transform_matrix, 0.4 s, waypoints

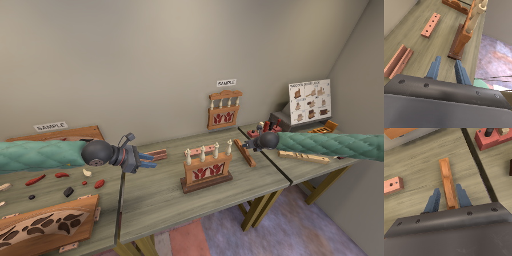R 745 -441 81, 66 4 -75, 7 -100 0, 39. L 573 109 209, 27 -73 -63, -94 -34 -1, 35. Camera 148 -12 685, 80 -10 -59, -13 -99 0
right matrix: 0.750 0.066 0.658 0.745 0.053 -0.998 0.040 -0.441 0.659 0.005 -0.752 0.081; gripper: 0.039
left matrix: 0.206 -0.940 0.270 0.573 -0.598 -0.340 -0.726 0.109 0.774 -0.012 -0.633 0.209; gripper: 0.035

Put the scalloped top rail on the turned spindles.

right matrix: 0.757 0.067 0.650 0.761 0.055 -0.998 0.039 -0.436 0.651 0.006 -0.759 0.043
left matrix: 0.206 -0.941 0.270 0.572 -0.597 -0.339 -0.727 0.109 0.775 -0.012 -0.632 0.209
